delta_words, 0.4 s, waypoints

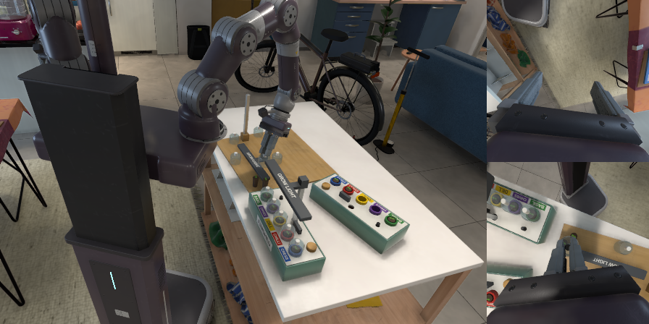R 118 642 963, -28 90 -32, -77 -1 64, 12. L -657 509 1198, 0 100 0, -98 0 22, 94. Base. Camera 803, 4 58 81, 100 -6 0

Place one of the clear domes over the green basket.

R right 125 up 13 near 71 ccw 25 close 2 L right 1 tipaway 0
